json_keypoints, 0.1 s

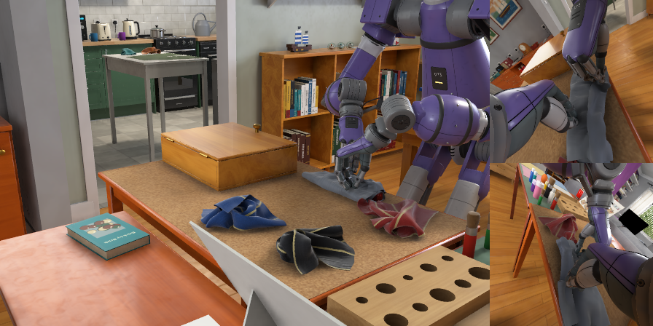R 407 13 825, 3 1 -100, 70 71 2, 0, tips 13 45 125, 19 52 126, 3 46 125, -13 47 122. L 487 88 816, 0 0 -100, -34 94 0, 0, tips 15 -40 124, 21 -54 124, 4 -54 125, -12 -49 122. Base. Camera 1370 905 1239, -53 -79 -30, -83 56 -1
{"right": {"points": [403.4, 12.4, 944.8, 399.8, 6.0, 824.6, 413.8, 20.3, 825.1], "thumb": [13.2, 45.1, 124.7], "index": [19.0, 51.8, 125.9], "middle": [3.4, 46.0, 124.9], "ring": [-12.7, 47.3, 121.7]}, "left": {"points": [486.8, 88.0, 936.0, 483.5, 97.2, 816.0, 490.4, 78.4, 816.0], "thumb": [15.1, -40.0, 123.9], "index": [20.6, -53.6, 124.4], "middle": [3.8, -54.4, 125.0], "ring": [-12.3, -49.4, 121.5]}, "base": [0.0, 0.0, 0.000]}

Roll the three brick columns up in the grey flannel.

{"right": {"points": [389.0, 11.9, 947.5, 391.2, 5.5, 827.3, 406.2, 18.6, 828.5], "thumb": [17.6, 68.5, 114.9], "index": [19.5, 34.6, 118.5], "middle": [4.6, 40.1, 121.5], "ring": [-12.7, 47.7, 121.7]}, "left": {"points": [486.5, 88.5, 933.8, 482.6, 98.5, 813.8, 489.9, 78.5, 813.8], "thumb": [15.4, -38.6, 124.2], "index": [20.7, -54.0, 124.8], "middle": [3.8, -55.2, 124.7], "ring": [-12.4, -49.8, 121.5]}, "base": [0.1, 0.0, 0.000]}
